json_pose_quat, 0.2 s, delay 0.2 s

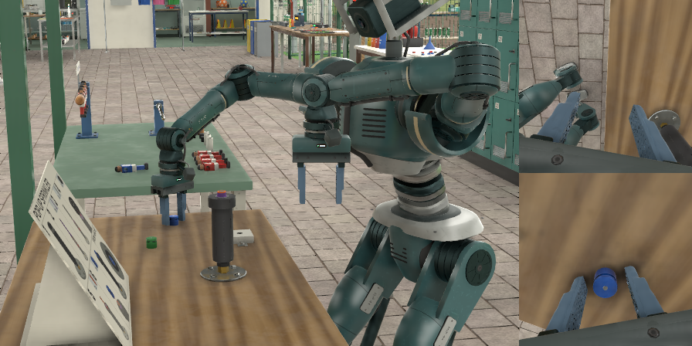R 397 -437 17, 0 0 -100, 94 34 1, 46. L 361 200 202, 1 0 -100, 85 -52 1, 60. Base. Camera 1274 1575 608, -48 -85 -21, -87 49 -1
{"right": {"position": [0.397, -0.437, 0.017], "rotation": [0.001, 0.573, 0.820, 0.003], "gripper": 0.046}, "left": {"position": [0.361, 0.200, 0.202], "rotation": [0.002, 0.873, 0.488, 0.003], "gripper": 0.060}, "base": [0.000, 0.000, 0.000]}

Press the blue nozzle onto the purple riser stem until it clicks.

{"right": {"gripper": 0.000}, "left": {"position": [0.361, 0.201, 0.202], "rotation": [0.003, 0.873, 0.488, 0.004]}}
